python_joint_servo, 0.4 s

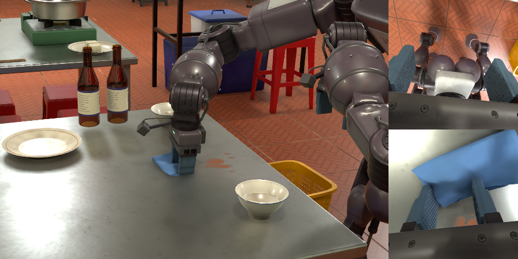R joints 100 53 -62 91 -115 89 -117, 772 -144 636, 0 -10 -100, -8 -99 9, 48. L joints 98 46 -51 144 78 -115 111, 490 64 801, 0 0 -100, 0 -100 0, 94. Torso joints 27. Camera 1310 1191 1273, -36 -86 -36, -93 38 3
right.servo_j([1.737, 0.927, -1.086, 1.581, -2.010, 1.550, -2.036])
right.gripper.move(0.048)
left.servo_j([1.715, 0.805, -0.887, 2.510, 1.368, -2.010, 1.940])
left.gripper.move(0.094)
torso.move(0.027)

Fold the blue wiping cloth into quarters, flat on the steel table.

right.servo_j([1.746, 0.934, -1.060, 1.607, -1.999, 1.595, -2.020])
left.servo_j([1.718, 0.804, -0.885, 2.512, 1.371, -2.012, 1.944])
